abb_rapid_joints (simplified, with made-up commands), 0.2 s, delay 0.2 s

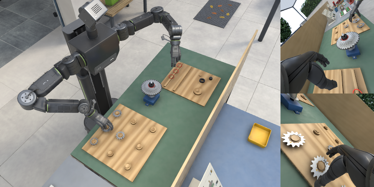R joints 101 90 -127 139 -140 43 -131, 381 -272 44, 2 1 -100, 95 32 3, 76, tips 13 -5 105, 20 84 105, 5 84 105, -8 34 56, -18 33 50. L joints 96 82 -84 115 105 -64 -16, 453 296 213, 0 0 -100, -67 74 0, 50, tips 13 -8 105, 20 -70 106, 5 -71 106, -8 -33 56, -17 -33 50. Torso joints 715. Base. Camera 1067 -626 1259, -45 44 -78, 74 67 -4
T_ROB_R: MoveAbsJ [101.0,90.3,-127.0,138.9,-139.5,43.2,-131.1], v10, fine, tool0;
T_ROB_R: g_MoveTo 76.2;
T_ROB_R: Set_thumb [12.9,-4.8,104.9];
T_ROB_R: Set_index [20.1,83.8,105.3];
T_ROB_R: Set_middle [5.4,84.1,105.4];
T_ROB_R: Set_ring [-8.3,33.8,55.6];
T_ROB_R: Set_little [-18.1,33.0,50.1];
T_ROB_L: MoveAbsJ [95.6,81.9,-83.8,115.0,104.9,-64.4,-15.8], v10, fine, tool0;
T_ROB_L: g_MoveTo 49.8;
T_ROB_L: Set_thumb [12.5,-8.0,105.1];
T_ROB_L: Set_index [19.7,-70.4,105.8];
T_ROB_L: Set_middle [5.1,-70.6,105.6];
T_ROB_L: Set_ring [-8.0,-33.5,55.5];
T_ROB_L: Set_little [-17.4,-33.3,49.7];
Set_torso [715.2];
Set_base [0.0,0.0,0.0];

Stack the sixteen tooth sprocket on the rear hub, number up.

T_ROB_R: MoveAbsJ [98.1,87.8,-128.7,137.5,-146.3,41.0,-125.0], v60, fine, tool0;
T_ROB_R: g_MoveTo 75.8;
T_ROB_R: Set_index [20.2,83.8,105.2];
T_ROB_R: Set_middle [5.4,84.4,105.1];
T_ROB_R: Set_ring [-8.4,33.6,56.0];
T_ROB_R: Set_little [-17.8,32.3,49.6];
T_ROB_L: g_MoveTo 50.4;
T_ROB_L: Set_thumb [12.6,-8.1,105.1];
T_ROB_L: Set_index [19.7,-70.6,105.8];
T_ROB_L: Set_middle [5.0,-70.7,105.6];
T_ROB_L: Set_ring [-8.0,-33.5,55.7];
T_ROB_L: Set_little [-17.2,-33.3,49.7];
